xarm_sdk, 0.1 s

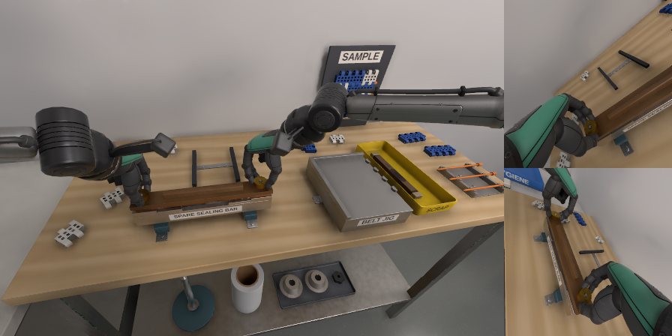R 516 -122 948, -2 1 -100, 76 66 -1, 21, tips 13 28 124, 24 64 126, 6 64 125, -10 41 57, -22 41 52. L 518 131 945, 1 1 -100, -100 0 -1, 21, tips 16 -27 124, 25 -64 126, 6 -62 125, -10 -41 57, -22 -41 52. Base. Head -12 31. Camera 151 -18 1292, 75 -17 -63, -20 -98 3
right.set_servo_cartesian([515.8, -121.9, 948.2, -179.3, -1.1, 130.9])
right.set_gripper_position(185)
right.move_thumb(13.2, 28.2, 124.0)
right.move_index(23.9, 64.1, 125.8)
right.move_middle(6.5, 63.9, 125.2)
right.move_ring(-10.0, 41.0, 57.1)
right.move_little(-21.6, 41.3, 51.6)
left.set_servo_cartesian([518.1, 130.6, 945.4, -179.6, 0.5, -89.9])
left.set_gripper_position(184)
left.move_thumb(16.1, -27.1, 124.0)
left.move_index(24.5, -63.8, 125.6)
left.move_middle(6.4, -62.0, 125.4)
left.move_ring(-9.5, -41.0, 56.9)
left.move_little(-21.5, -40.9, 51.6)
base.move(0.0, 0.0, 0.0)
head.move(-11.6, 31.4)

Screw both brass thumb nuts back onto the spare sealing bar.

right.set_servo_cartesian([515.2, -122.1, 947.8, -179.5, -0.9, 116.3])
right.set_gripper_position(53)
right.move_thumb(18.6, 45.1, 119.5)
right.move_index(22.2, 54.6, 123.2)
right.move_middle(6.1, 56.2, 122.5)
right.move_ring(-9.9, 41.8, 56.3)
right.move_little(-21.4, 41.7, 51.1)
left.set_servo_cartesian([516.7, 131.8, 945.0, -179.7, 0.0, -103.7])
left.set_gripper_position(53)
left.move_thumb(15.1, -41.8, 120.1)
left.move_index(22.5, -52.6, 121.6)
left.move_middle(6.0, -53.6, 122.0)
left.move_ring(-10.1, -41.6, 56.5)
left.move_little(-21.2, -40.9, 51.3)
base.move(0.0, 0.1, 0.0)
